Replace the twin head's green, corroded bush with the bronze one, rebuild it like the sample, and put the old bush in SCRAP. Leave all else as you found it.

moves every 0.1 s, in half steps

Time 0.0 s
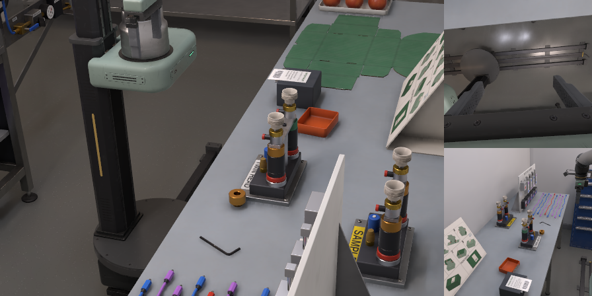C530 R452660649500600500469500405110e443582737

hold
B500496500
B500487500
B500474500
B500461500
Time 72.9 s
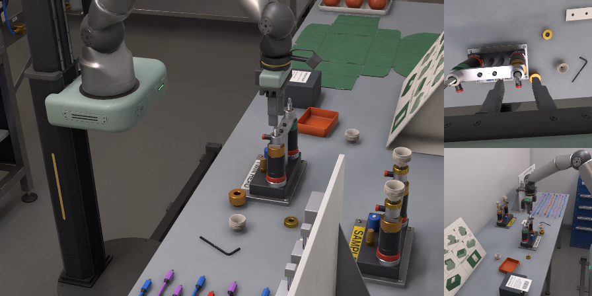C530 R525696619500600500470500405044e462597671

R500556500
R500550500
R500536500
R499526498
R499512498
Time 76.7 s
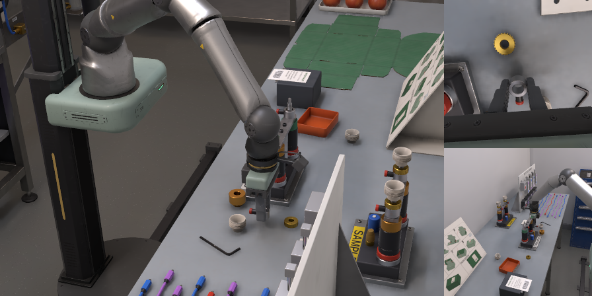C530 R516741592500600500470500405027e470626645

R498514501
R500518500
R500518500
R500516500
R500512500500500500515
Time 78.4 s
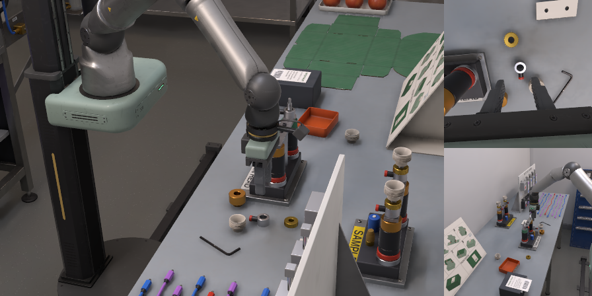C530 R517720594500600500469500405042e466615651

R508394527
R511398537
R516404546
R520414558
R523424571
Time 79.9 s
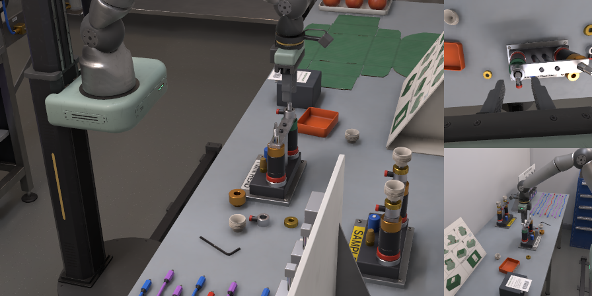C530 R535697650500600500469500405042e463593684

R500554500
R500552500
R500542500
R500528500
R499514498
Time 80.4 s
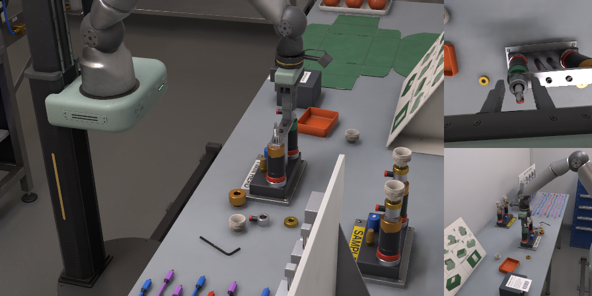C530 R535708651500600500470500405042e468597682

hold
hold
R500500500500500500460
R500500500500500500460
R500500500500500500464
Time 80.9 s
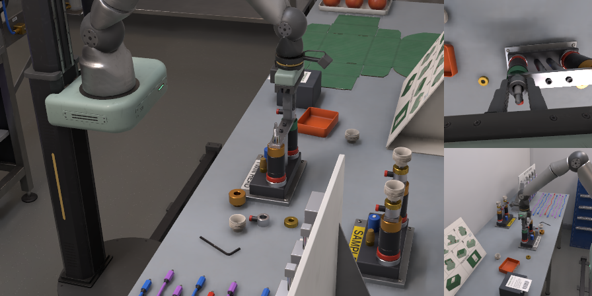C530 R535708650500600500469500405027e468597681

hold
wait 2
R500486500
R500470500
R500454500
R501442502
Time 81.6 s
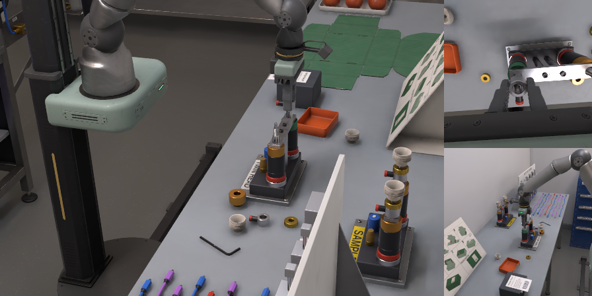C530 R535701650500600500470500405027e466595683

R501438502
R501444507
R507464522
R514488540
R519520556
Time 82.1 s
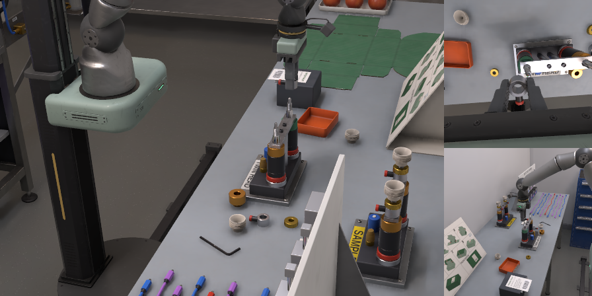C530 R537691657500600500470500405027e462591687

R522548567
R522570564
R519582556
R516588549
R512592541
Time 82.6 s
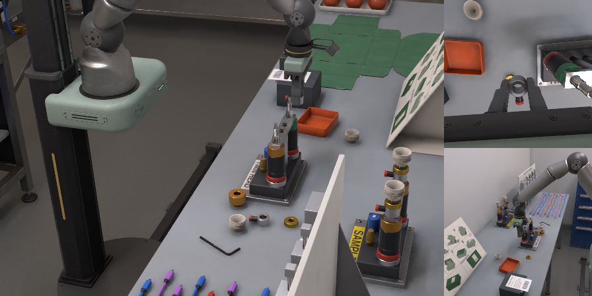C530 R542712673499600500469500405027e472597690

R510596533
R509598524
R505596516
R503586510
R501564504
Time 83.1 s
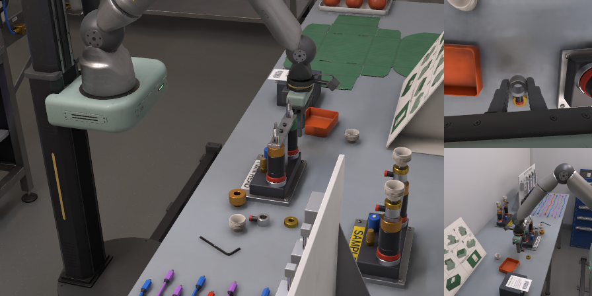C530 R544738678499600500469500405027e485609690

R501538502
R500518500
hold
hold
hold
R500506500
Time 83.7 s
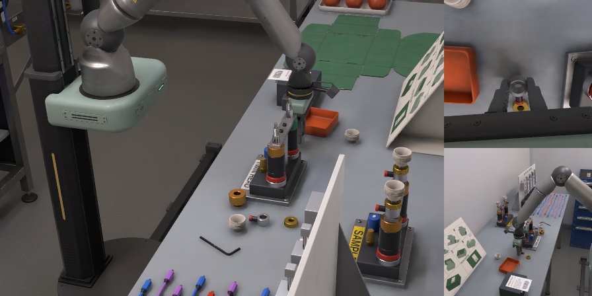C530 R544741678500600500470500405027e488612689

R500514500
R500518500
R500518500
R500514500
R500510500500500500515
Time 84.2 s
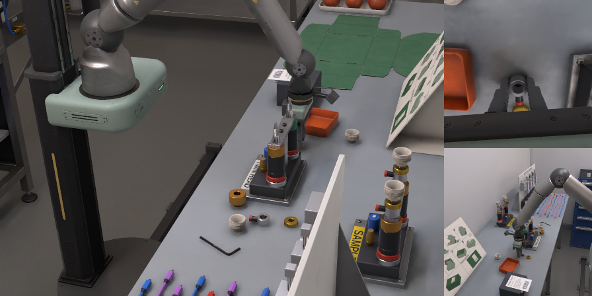C530 R544745678500600500469500405027e490615689

R500506500
hold
hold
hold
hold
R500486500
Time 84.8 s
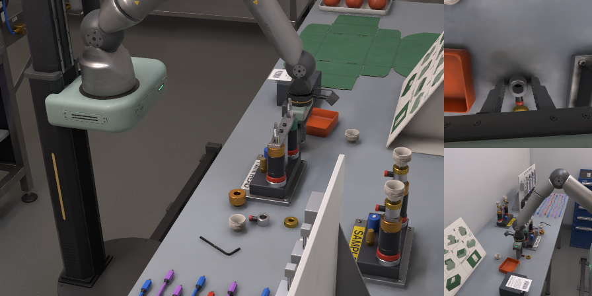C530 R544746678500600500469500405042e490615689

R500468500500502500500
R497448500500508500500
R499430498500518500494
R498414494500548500500
R497406490500578500495
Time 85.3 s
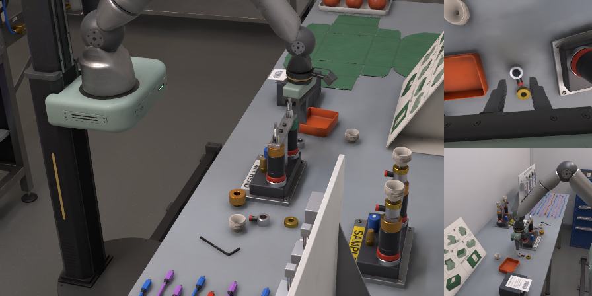C530 R543727677500600500445500417031e483606692

R496406485500596500500
R494408479500604500495
R491412472500606500500
R488416466500606500495
R485420456500608500500
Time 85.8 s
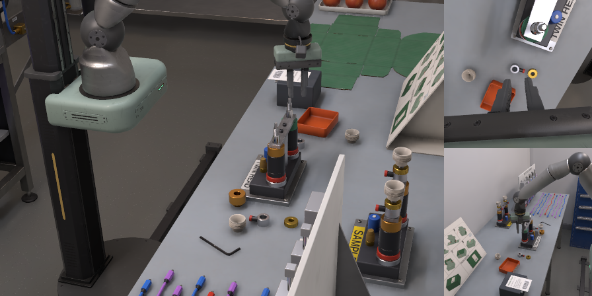C530 R541703669500600500400500501021e473596701

R483428447500608500497e475482504
R479438435501608502500
R477452426501608502500
R475470420500608500500
R473492417500606500500
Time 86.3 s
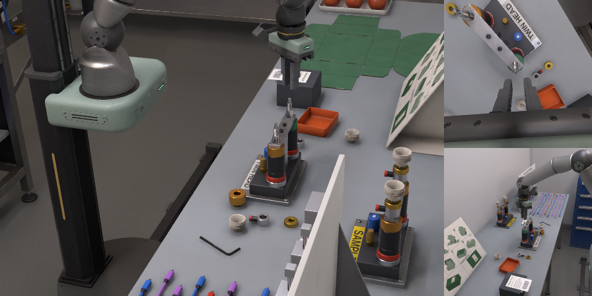C530 R535690650500600500449500586018e469593701

R476522425500602500500
R481548441498594501500
R489562463498578501500
R495562484500558500500
R498550494499534498500
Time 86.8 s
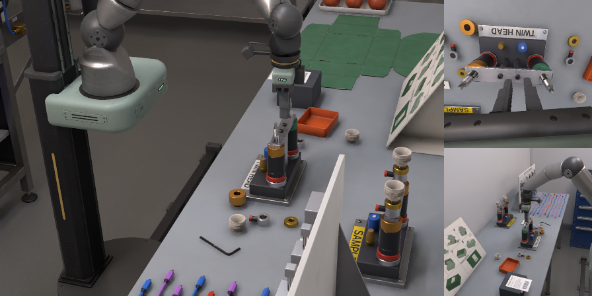C530 R531703639500600501520499598018e478600698

R500536500499516498500
R498524501500506500500
R500518500500502500500
R500510500
R501504502500500500482
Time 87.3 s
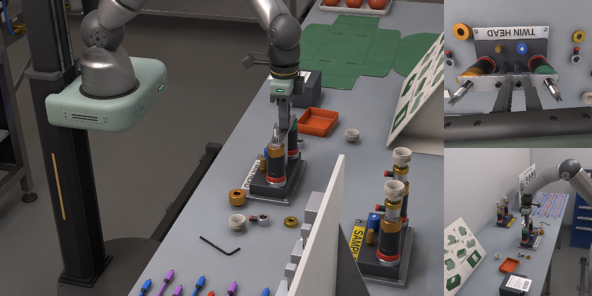C530 R531708639500600500525500597018e481603698

hold
R500502500
hold
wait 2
R500502500500450500500
R500502500500400500500
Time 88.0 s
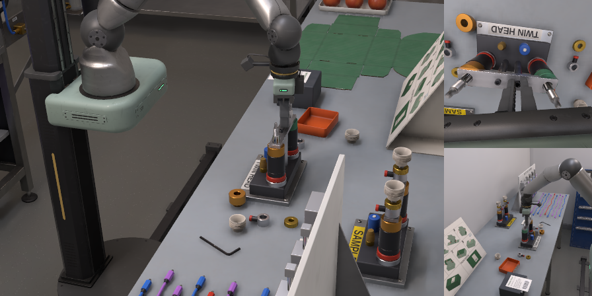C530 R531708639500600500500500600008e480602697

R500502500500384500500
R500502500500384500500
R500502500500382500500
R500502500500382500500
R500502500500382500500
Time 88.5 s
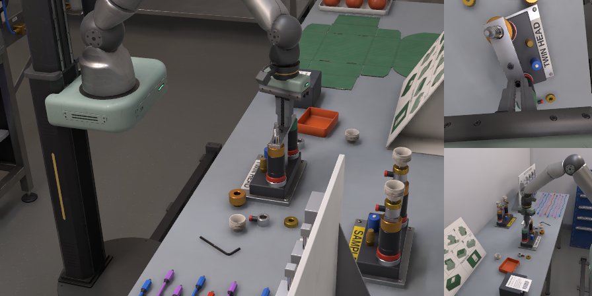C530 R531708639500600500410500544008e475599688

R500502500500384500500
R498502501500384500500
R498502501500382500500
R498502501500382500500
R498502501501384502500
